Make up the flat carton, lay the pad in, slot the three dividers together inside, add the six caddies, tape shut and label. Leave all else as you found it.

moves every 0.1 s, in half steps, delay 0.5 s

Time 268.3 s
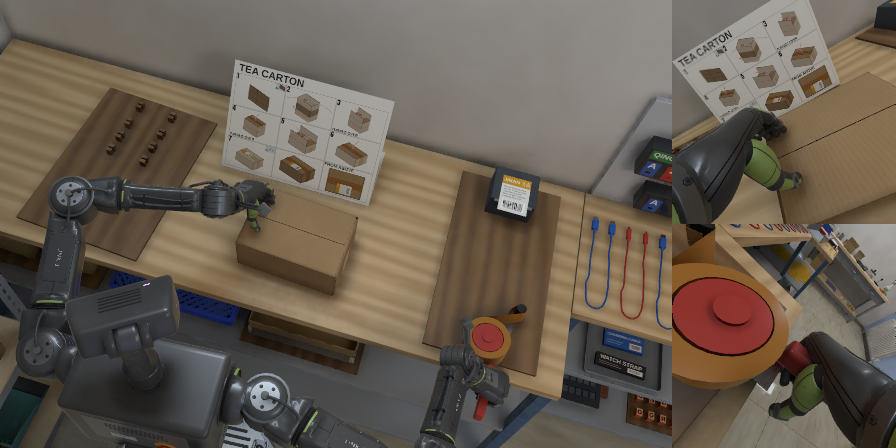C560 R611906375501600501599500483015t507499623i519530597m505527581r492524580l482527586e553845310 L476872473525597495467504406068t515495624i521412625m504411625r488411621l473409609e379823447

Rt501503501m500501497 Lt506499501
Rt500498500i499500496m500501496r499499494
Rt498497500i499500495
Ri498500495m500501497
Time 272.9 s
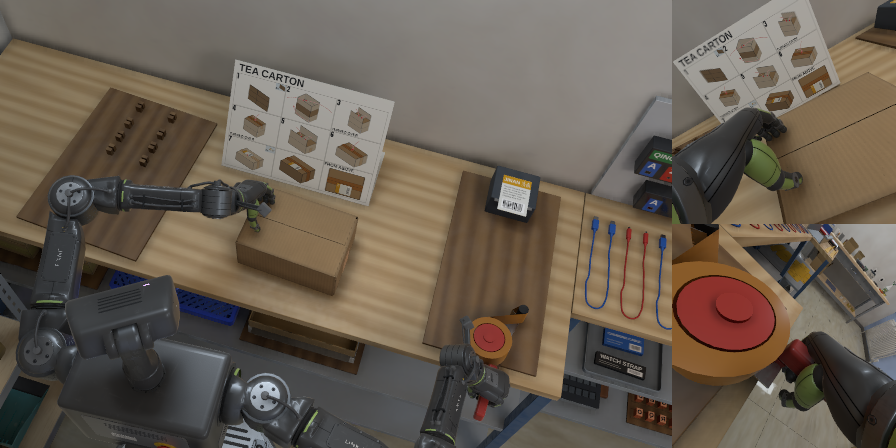C560 R611906375501600500599499483000t499524622i521532580m505531579r492525578l482527586e553845310 L476872473525597496467504406068t515495624i521412625m504412625r488411621l473409609e379823447

Lt505497501
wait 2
Ri498500495m500500494r500500495l502502499 Lt504497501
Rl503500496
hold
Rl503499496
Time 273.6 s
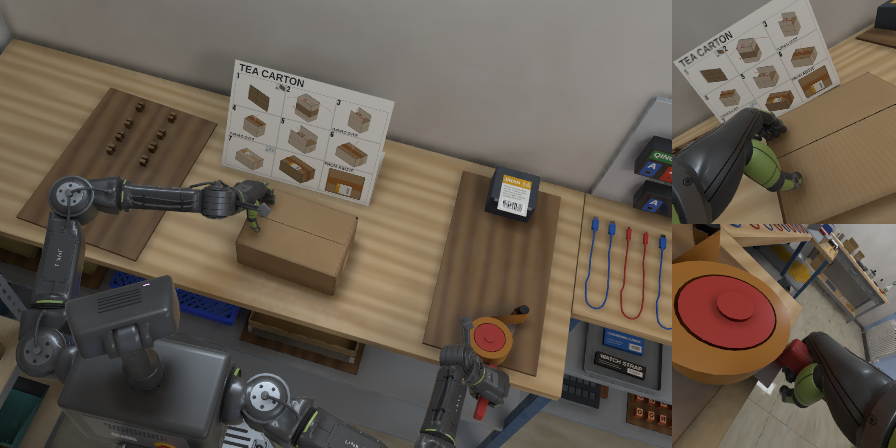C560 R611906375501600500599499483000t501527622i522532580m505531579r492525578l482527586e553845310 L476872473525597496467505406068t515495624i521412625m504412625r488411621l473409609e379823447

Rl503500496
hold
Rl503500496
hold
Lt503497500
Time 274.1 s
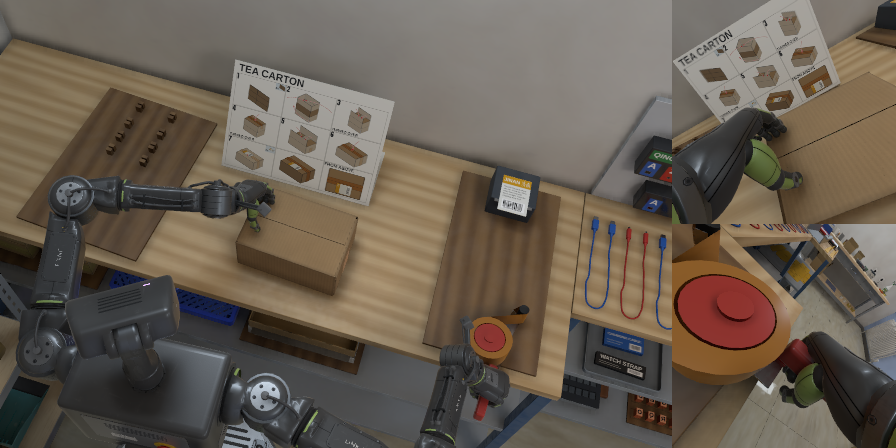C560 R611906375501600500599499483000t501527622i520533579m505531578r492526577l482527584e553845310 L476872473525597495467504406068t515495624i521412625m504412625r488411621l473409609e379823447

Lm499502500
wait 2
Ri500501496m500501496r499502498l501503500 Lt503497501
Ri499500495m500500494r500500495l502500496
hold
Rl503499494 Lr500499500
Rt500501500 Lm500503501
Rt499502500
Rt498503500l503500496
L500522500502500501500
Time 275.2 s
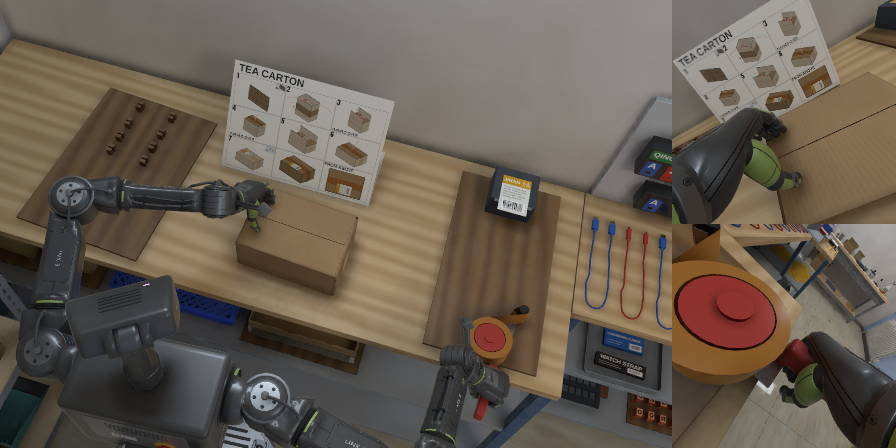C560 R611906375501600500599499483000t501528622i519533579m505531578r492526577l482528579e553845310 L476872473525597495467504406068t515495624i521412625m504411625r488411621l473409609e379823447

hold
Rl503500495 Lr500501500
hold
Rt500503500
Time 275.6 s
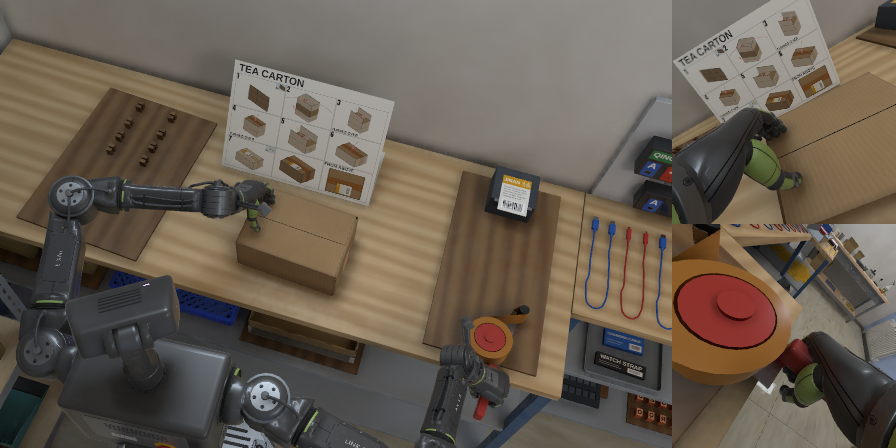C560 R611906375501600500599499483000t500528622i519533579m505531578r492526577l482527576e553845310 L476872473525597496467504406068t515495624i521412625m504412626r488411621l473409609e379823447

Rt496492501i500499504m500501506r500501506l502503505 Lm499502500
Rt497498502i500500505m500503508r499503508l501505507 Lt502497500
Rt498504502i501501506m500503509r499504509l501505508
Rt499505501i501501505m500502507r500501506l502503505
Rt499502500i501500504m500498503r500498502l503500502 Lm500503500
Rt499493499i500499503m500496500r500497501l503499501
Rt500489499i499498502m500496500l502499502
Rt501487498i499499502m500497501
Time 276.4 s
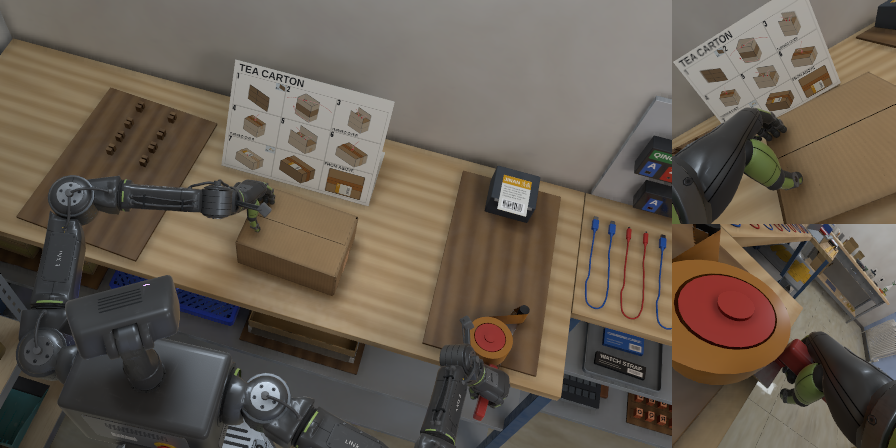C560 R611906375501600501599499483000t496522624i519533582m505532582r492527581l481529580e553845310 L476872473524597496467504406068t515495624i521412625m504412626r488411621l473409609e379823447

Rt502490499i499499503m500498502l502500502
Rt499500500i500499503m500497502l503501503
Rt497506501i500499503m500498503
Rt497508501i500499503m500500501l503502502 Lm499503499
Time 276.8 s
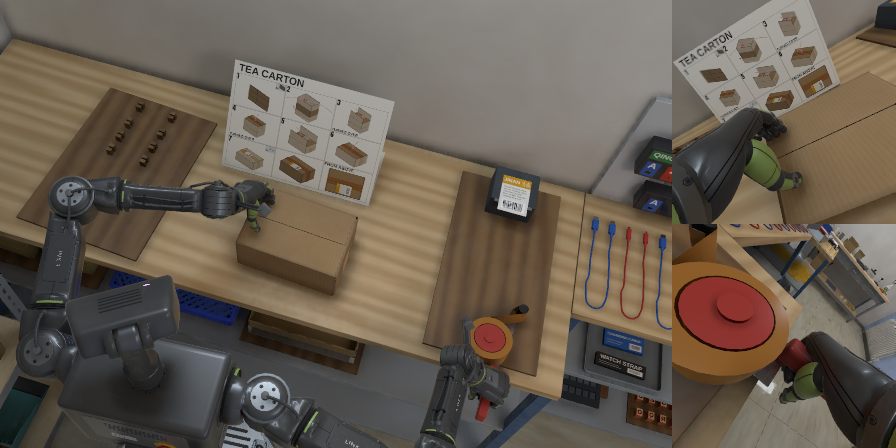C560 R611906375500600501599500483000t496518625i520533588m505534586r492528586l481531584e553845310 L476872473524597496467504406068t515495624i521412625m504412625r488411621l473409609e379823447

Rt498506500i500500503l503502499 Lt501497501
Rt496497498i500501504m500501499
Rt496497497i500502505l502501498
Ri500503504l502500499 Lm500501501
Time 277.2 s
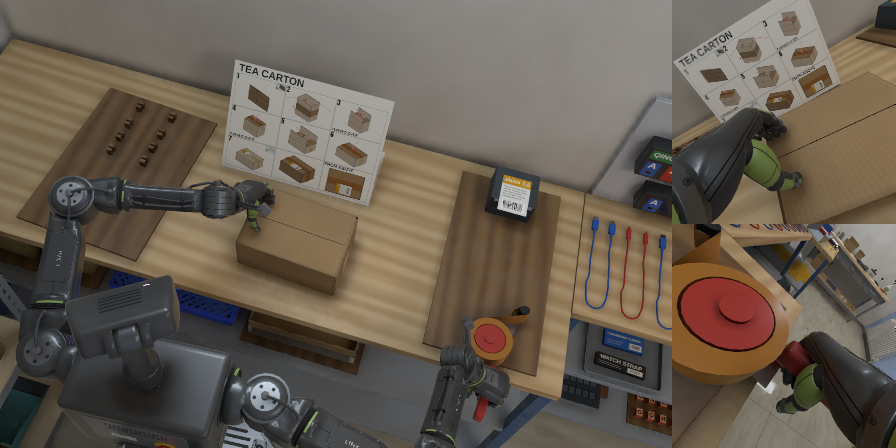C560 R611906375500600501599500483009t497507624i519532591m505530589r492527587l481530587e553845310 L476872473524597496467504406068t515495624i521412625m504412625r488411621l473409609e379823447

Rl502500500 Lm500500501
Ri500501499
Ri500499500
Ri500497494l503498496 L502524501m501499501
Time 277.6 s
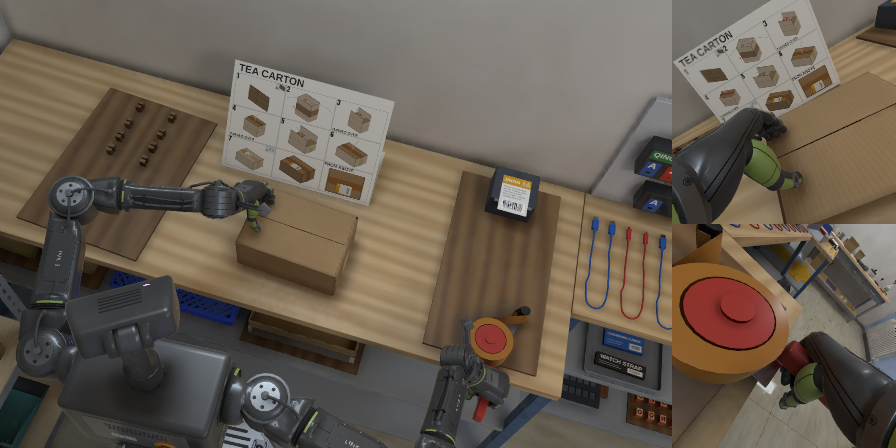C560 R611906375500600501599500483003t493513624i519531595m505531590r492527588l481532589e553845310 L476872473524597496467504406067t515494624i521412625m503413624r488411621l473409609e379823447

Ri500496493l503497494
Ri500496493l503497493
Ri500498496l504497494 Lm500498501
Ri500500501l504498496 Lm500498501
Ri500503505l503500500 Lt500498500
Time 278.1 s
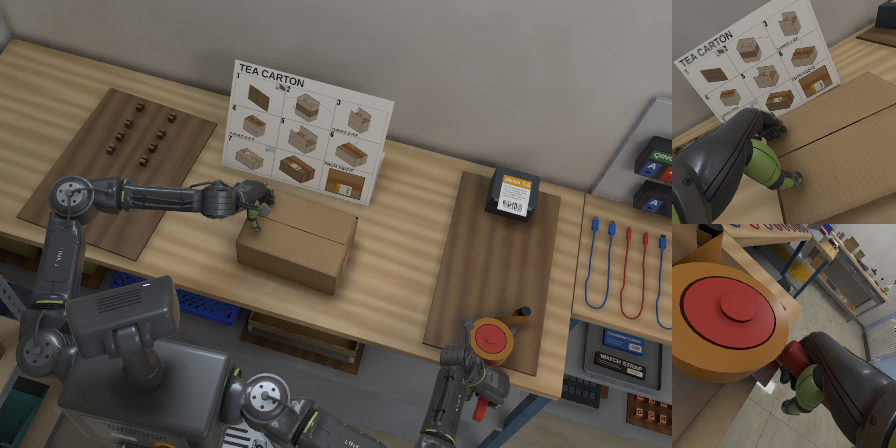C560 R611906375500600501599500483008t490509621i519533598m505531589r492527588l481532589e553845310 L476872473524597496467504406067t515494625i521412625m503413625r488411621l473409609e379823447

Rt501499500i500506508l502502503 Lm500497501
Rt501498499i500507509l502504505
R495498503i501507508l501505506 Lm501497501
R492498504i500503504 Lm501496501
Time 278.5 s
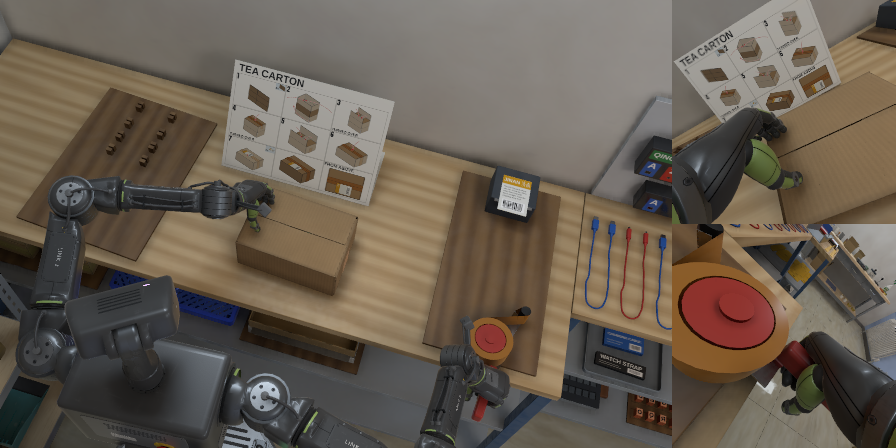C560 R611906375500600501599500483006t490509621i519529590m505531589r492526586l481529584e553845310 L476872473524597496467504406067t515494625i521412625m504413625r488412621l473409609e379823447

R492498504i500497498
Ri500493492l502499498 Lt500499500
Ri500493492l503498497
Ri501494491m500500499l503498497 L499500504500500500500m500496501
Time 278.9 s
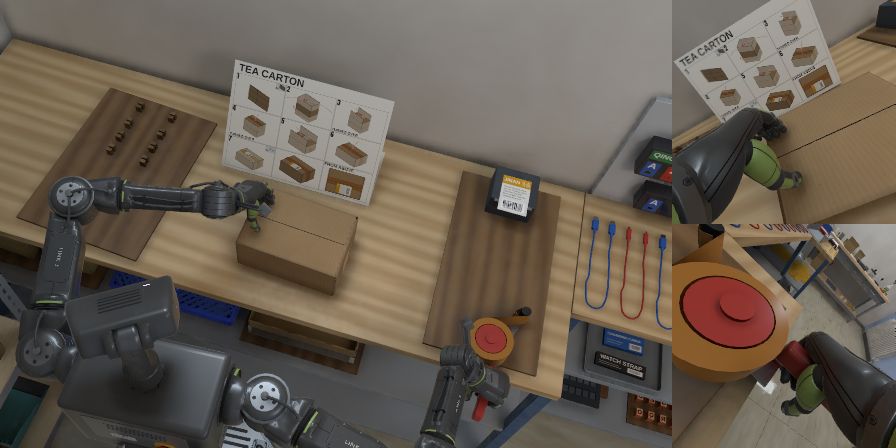C560 R611906375500600501599500483010t491508621i519535600m505531589r492527588l481531588e553845310 L476872473524597496467504406067t515494624i521412625m504413625r488412621l473409609e379823447

Ri500498497
Ri500501501
Ri499503503 L499510502
Ri500502503
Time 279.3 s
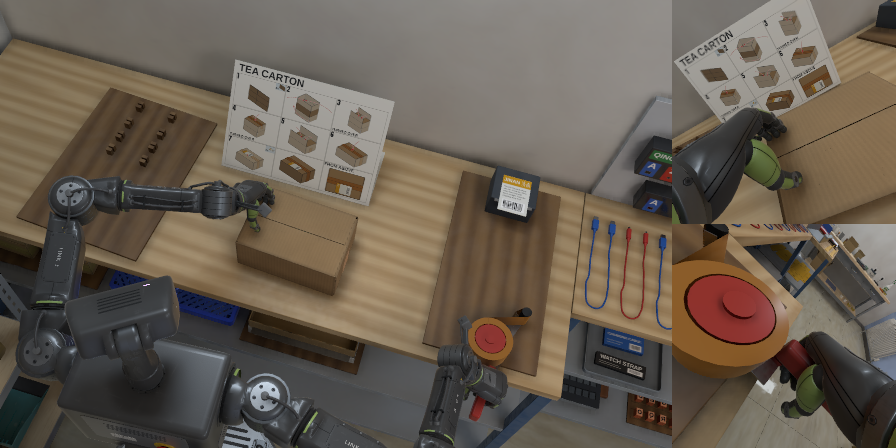C560 R610906375500600501599500483009t491507620i519532597m505531589r492527588l481532590e553845310 L476872473524597496467504406067t515494624i521412625m504412625r488412621l473409609e379823447

Rt499500500i500502502
R499498502t503515500i500502503
Rt505525501 Lm499498500
Rt505525500i499502502 Lt500499500
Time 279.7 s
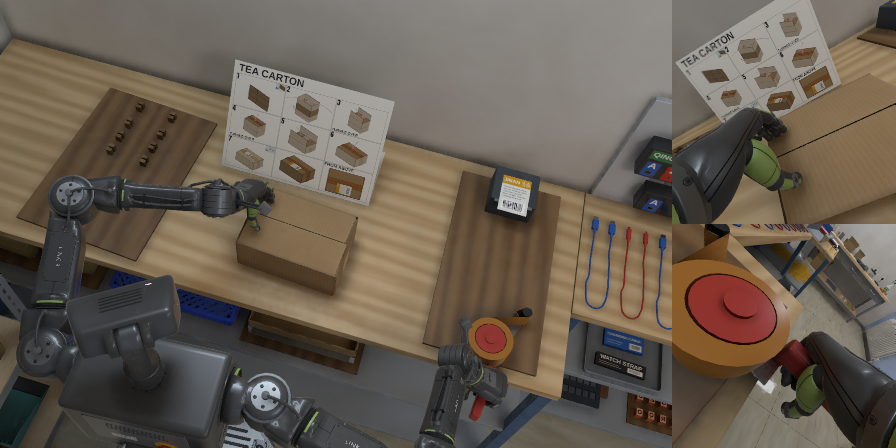C560 R610906375500600501599500483008t491507620i520529592m505531589r492527587l481531589e553845310 L476871473524597496468504405068t515495624i521412625m505411626r488412621l473409609e379823447

Rt507527496i499500500 Lm499499500
Rt509529491i500499498l502500498
Rt509529491i500497496m500499500l503499496 Lt501500501
Rt508527490i501497495l503498495
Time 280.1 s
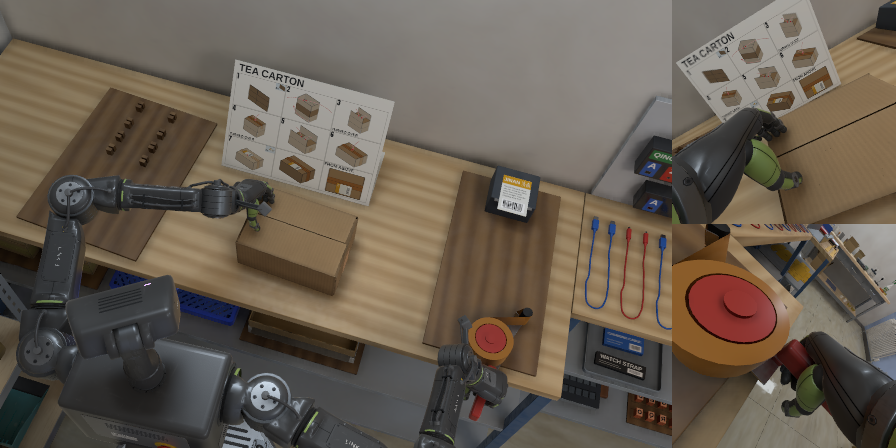C560 R610906375500600501599500483003t492513621i519532596m505531589r492527587l481531589e553845310 L476871473524597496468504405068t515494624i521412625m505411626r488412621l473409609e379823447

Rt507526489i502497496l503498495
Rt507525489i502498499r501498499l504497495 Lm499500501
Rt507525488i501500502 Lt501500500
Rt507524488i499502503l504498497
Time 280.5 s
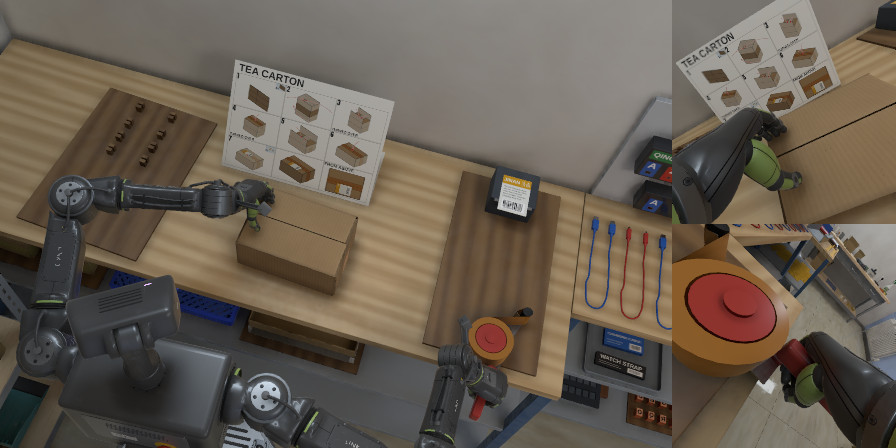C560 R610906375500600501599500483000t499533619i519533596m505533589r491529588l481531588e553845310 L476871473524597496467504406068t515494624i521412625m504411625r488412621l473409609e379823447

Rt504524487l504499500
Rt500519493i499501497m500497496r499502498l502502500 Lt501500499m499500500
Rt499515497i499498495m500496491r500496491l503499495
Ri498497493m500496491
Rt501514496i498496492m500496491r501496491
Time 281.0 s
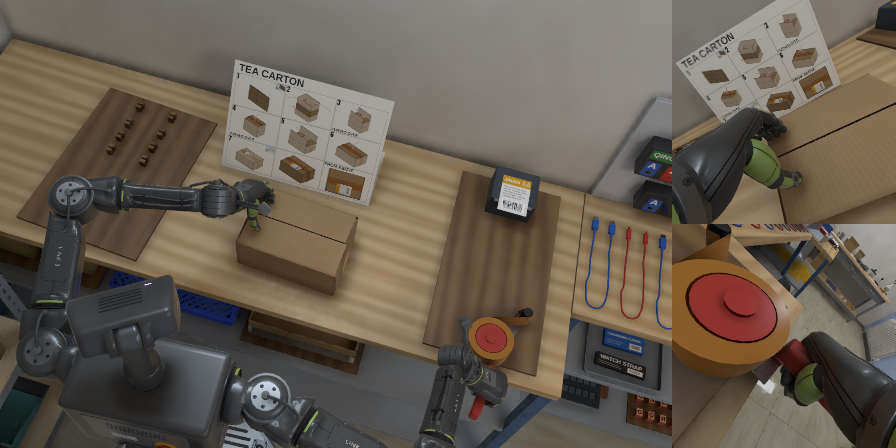C560 R610906375500600501599500483000t503541616i521529592m506535589r492528587l481530585e553845310 L476871473524597496467504406068t515494625i521412625m504411625r488412621l473409609e379823447

Ri498497492m500496491r501497491
hold
Rm500497491r501497491
Ri500499498r500497491 Lt501499501
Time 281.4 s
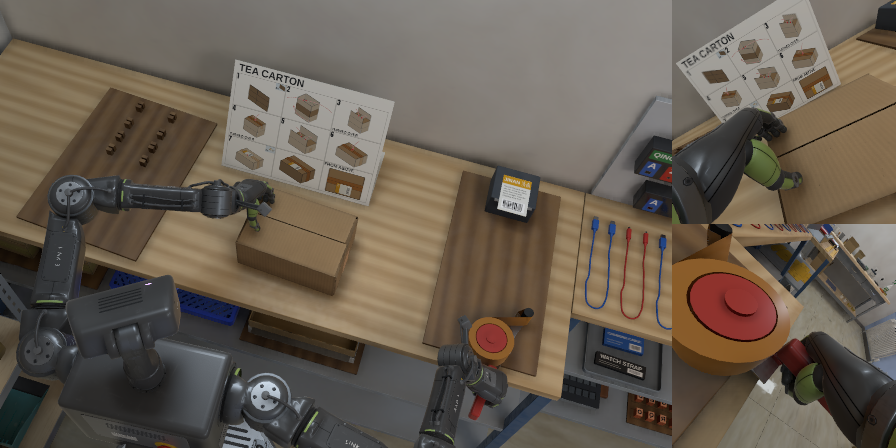C560 R610906375500600501599500483000t502545615i519531592m506538587r491530586l481530585e553845310 L476871473524597496467505406068t515495624i521412625m504411625r488412621l473409609e379823447

Rt501512496m500497492
Lm499501500
hold
hold
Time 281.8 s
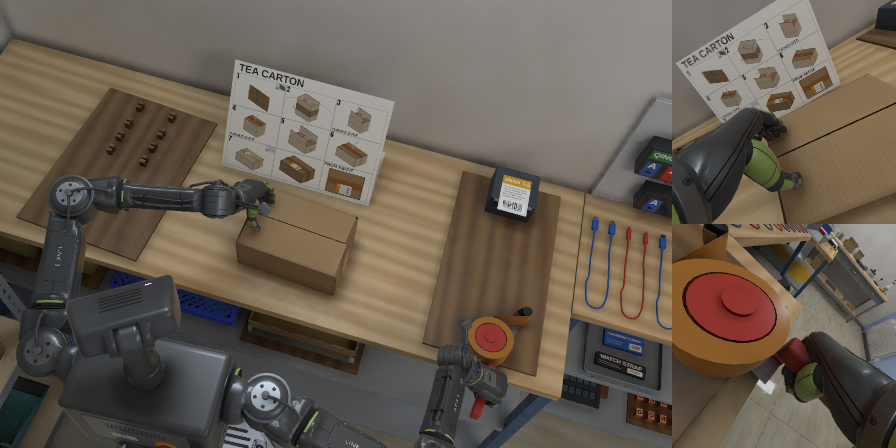C560 R610906375501600501599499483000t501546616i518528586m506539584r491528582l481528582e553845310 L476871473524597496467505406068t515495624i521412625m504411625r488412621l473409609e379823447

Ri501502498m500497492r500500494l502502498
Rr501498492l503500495
Ri501502499 Lm499501501
Rm500498492l503499494
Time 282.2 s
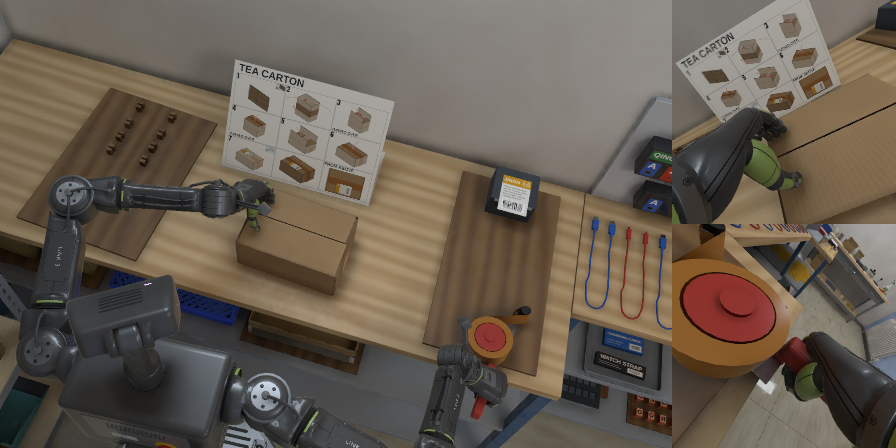C560 R610906375501600501599499483000t501548616i518528585m505539582r491528580l482528581e553845310 L476871473524597496467505406068t515495624i521412625m504411625r488412621l473409609e379823447

hold
Ri501501499
Rl503499494
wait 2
Rt502511497 Lm499501500
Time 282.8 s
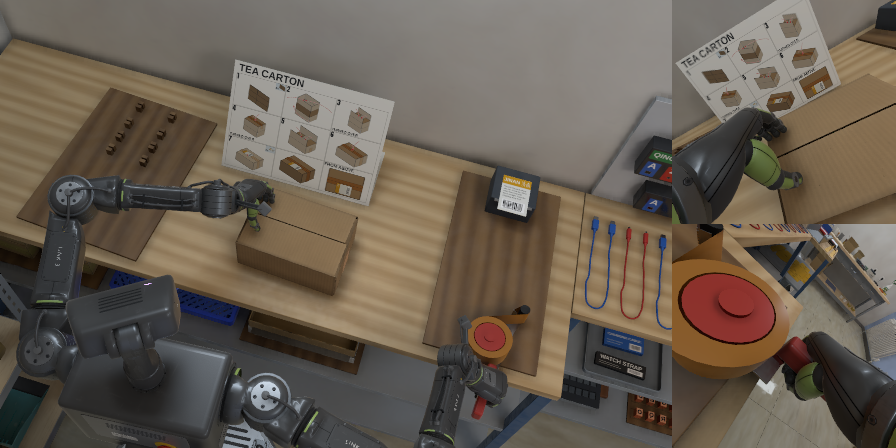C560 R610906375501600501599499483000t501550616i519531584m505540580r491528579l482528578e553845310 L476871473524597496467504406068t515495625i521412625m504411625r488412621l473409609e379823447

Rt503513496
hold
Lt501499500
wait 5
Ri499500495m500498492r500498492
Lm499502500
Ri499500495 Lt500499499
Ri499500495
Ri499499494
Ri499499493
Ri499498492 Lt501498501
hold
Lm500502501
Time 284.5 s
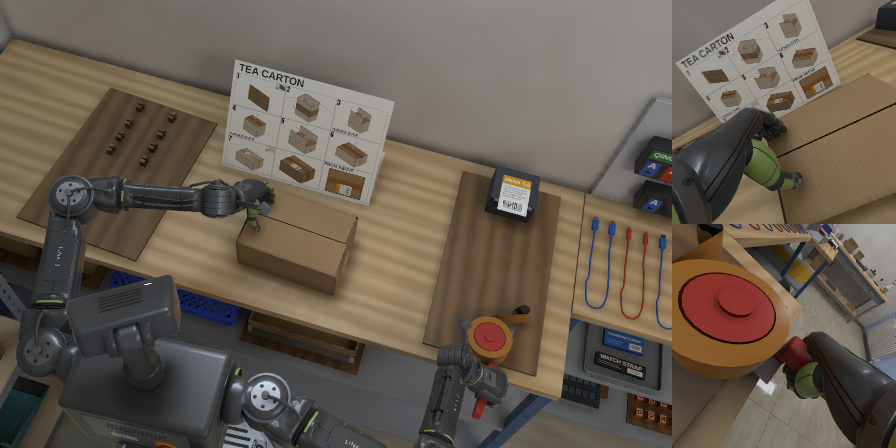C560 R610906375501600501599499483000t501551616i519532580m505541579r491528578l481528577e553845309 L476871473524597496467505406069t515495624i521412625m504411625r488412621l473409609e379823447

hold
hold
R498486499 L499512502
R497474498 L499518502
R497460498 L499524502
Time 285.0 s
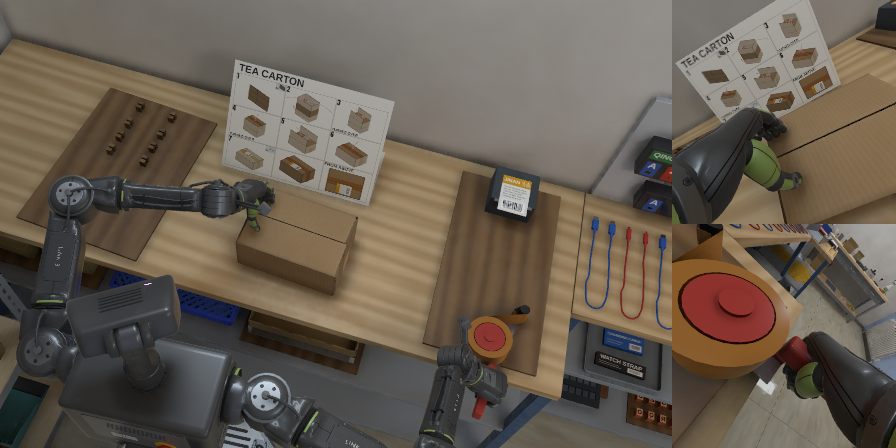C560 R610906375501600501599499483000t501551616i519531579m505541579r491528578l481528577e553845309 L476871473524597496467504406068t515495624i521412625m504411625r488412621l473409609e379823447

R498448499 L499526502
R504442508502494494500 L499528502
R513444523504484488500 L499532502m499501500
R526444548504470478500 Lt500497500
R536440571505458468500
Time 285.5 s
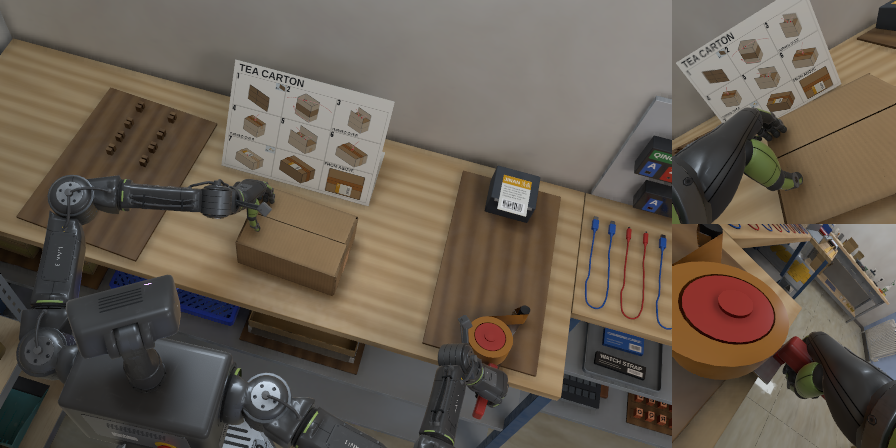C560 R610904375500600500599500483000t501551616i519531579m505541579r491528578l481528577e553845309 L476872473524597496467505406068t515495624i521412625m504412626r488412621l473409609e379823447

R537428592502444458500 Lm499501500
R531414606500436449500e508502519
R518408613498432445500e510504520 Lt500497501r500499500
R502408614496432444500e508502519
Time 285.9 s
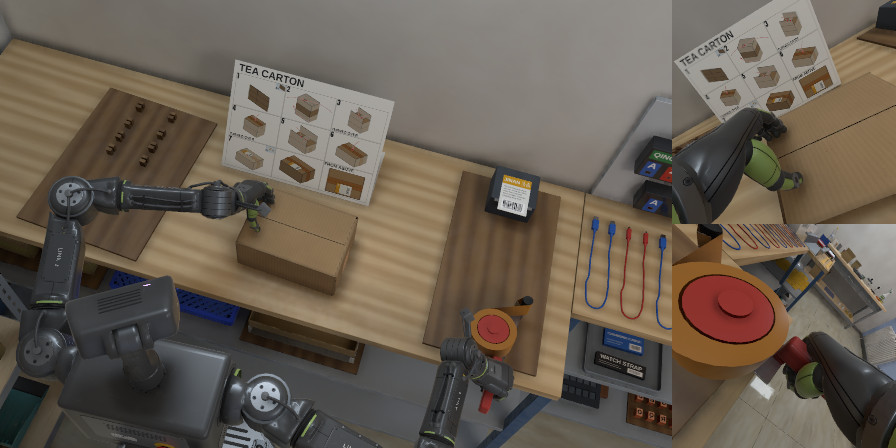C560 R611893376504600501599496488000t501551616i519531579m505541579r491528578l481528577e552844308 L476872473525597496467504406068t515495624i521412625m504412625r488412621l473409609e379824448

R486412611493432444500e510500520
R473414609493434444500 Lm499501501
R459422605492434443500
R445428599491436440500 Lr500499501
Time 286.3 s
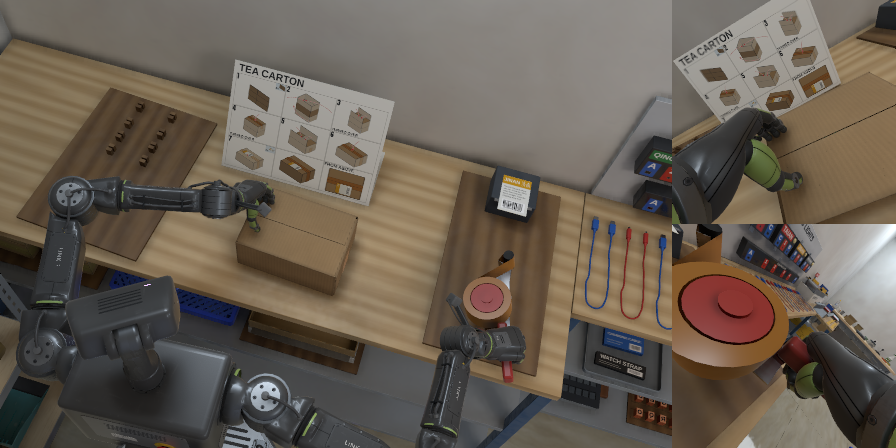C560 R620879394532595507591468526000t501551616i519531579m505541579r491528578l481528577e555844312 L476872473525597496467504406068t515495624i521412625m504412625r488412621l473409609e379824448

R432438594490438439500 Lm499500501
R425446586490440441500
R426460569492448448500
R434470552493456457500
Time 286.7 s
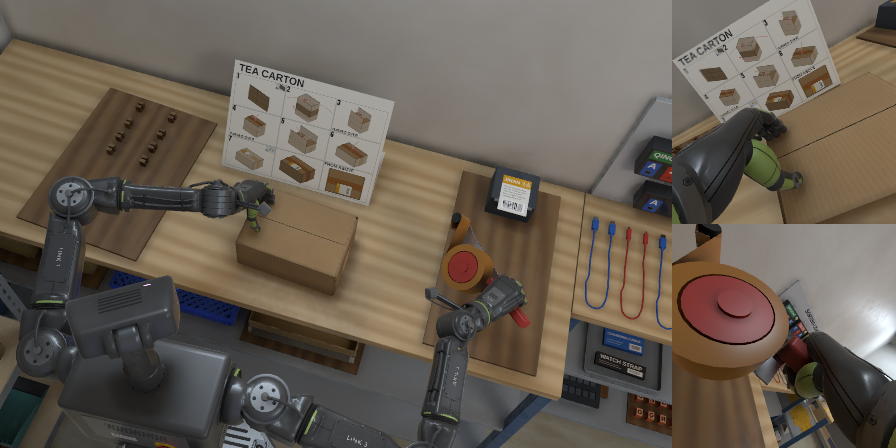C560 R619859418560576525547441565000t501551616i519531579m505541579r491528578l481528577e557843317 L476872473525597495467504406068t515495624i521412625m504412625r488411621l473409609e379824448

R437478545494460462500 Lt499497501
R446486536496468469500 Lr500500499
R457492525497476475500
R462496519497478478500
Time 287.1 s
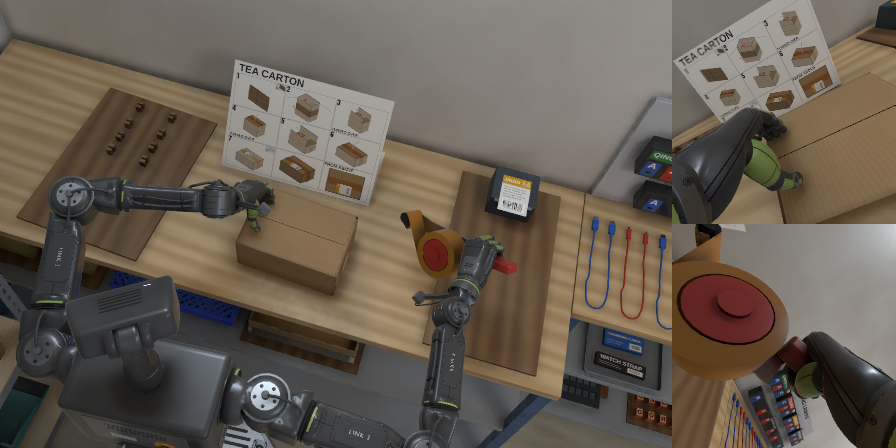C560 R608846436572551547492439579000t501551616i519531578m505541579r491528578l481528577e559842322 L476872473525597496467504406068t515495624i521412625m504412625r488411622l473409609e379824447

R461498518498478480500
R461494518498480480500 Lm499499500
R455496518496476476500
R440500519496468466500
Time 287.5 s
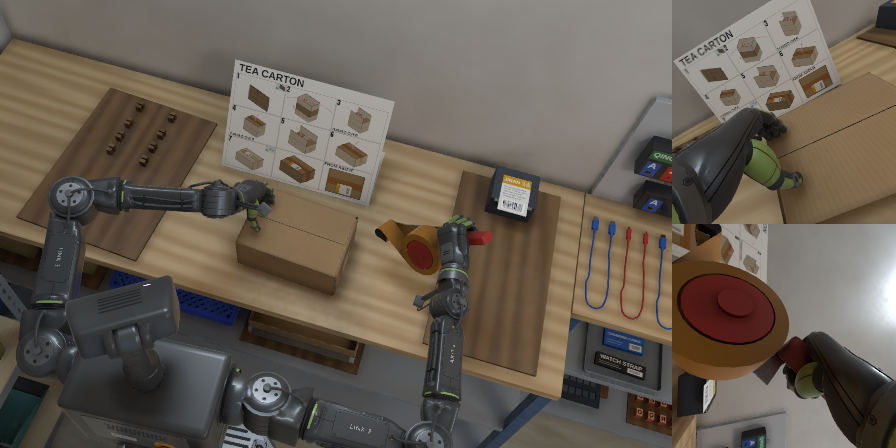C560 R594839448568530567449453572000t501551616i519531578m505541579r491528578l481528577e559839325 L476872473525597496467504406068t515495625i521412625m504412625r488411622l473409609e379824447

R435502518497466465500 Lt499497500
R450502512498474473500
R472502506497486485500
R488498503498494493500 Lm499499501
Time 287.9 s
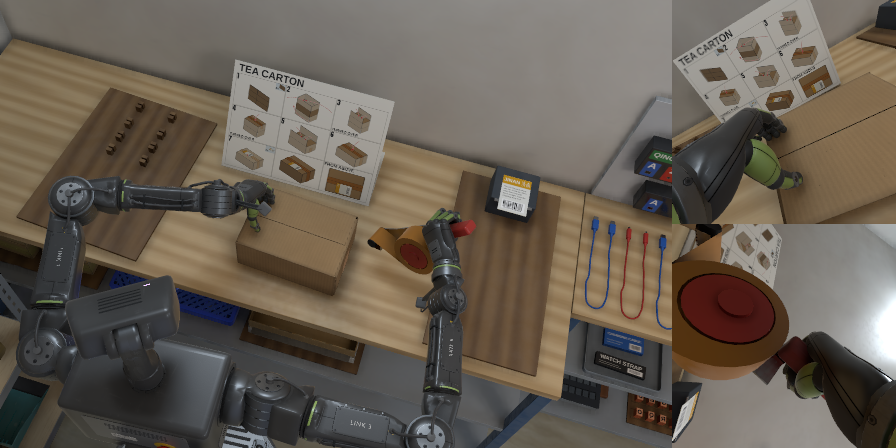C560 R586838452561519577431465563000t501551616i519531578m505541579r491528578l481528577e560836327 L476872473525597495467504406068t515495625i521412625m504412625r488411621l473409609e379824447

R496498502497498500500
Lt499497500
hold
R493502502497498500500
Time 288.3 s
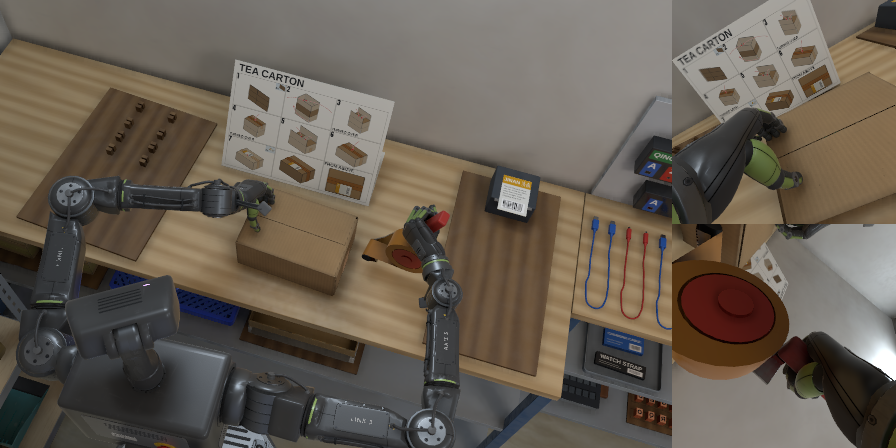C560 R572838456545506589412487545000t501551616i519531578m505541579r491528578l481528577e560836329 L476872473525597495467503406068t515495625i521412625m504412625r488411621l473409609e379824448

R479506507496496499500
R465510513495494496500
R454512517494494495500
R449512516494494495500
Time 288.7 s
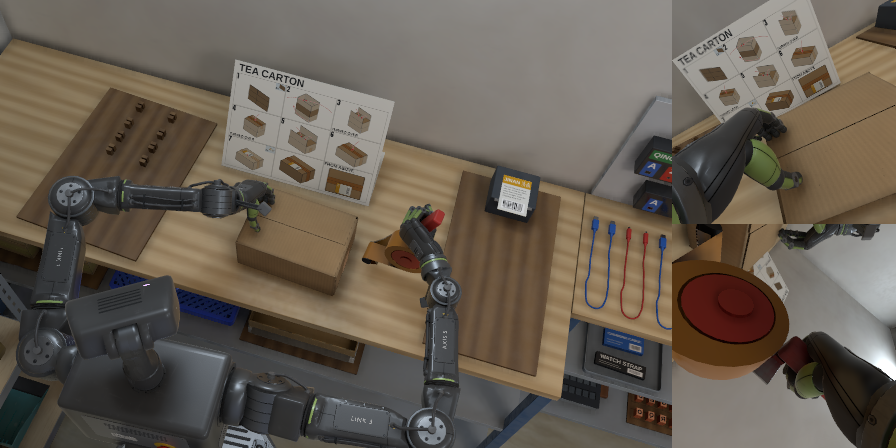C560 R571838457542506590410490543000t501551616i519531578m505541579r491528578l481528577e560836330 L476872473525597495467503406068t515495624i521412625m504412625r488411621l473409609e379824447

R455508515
R463502514497496500500
R467500512 Lm500499502
R471500511
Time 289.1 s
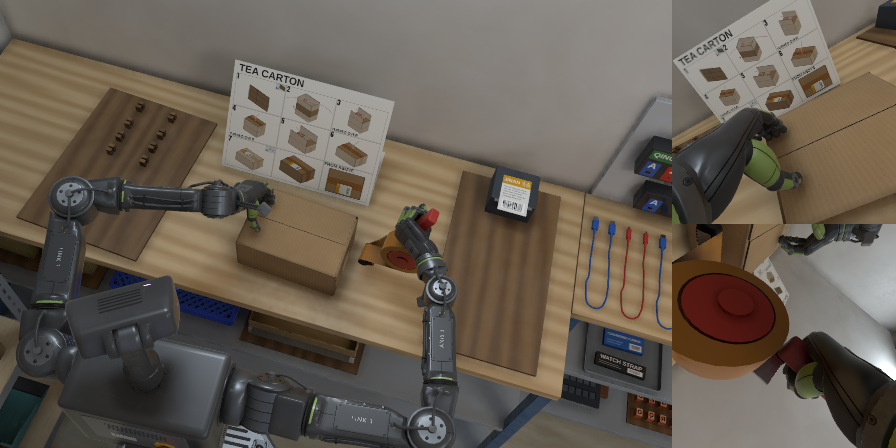C560 R567839458540506591409492540000t501551616i519531578m505541579r491528578l481528577e561836331 L476872473525597495467504406068t515495624i521412625m504412625r488411621l473409609e379824447

R474498510
R483498509
L499532502
R495498503
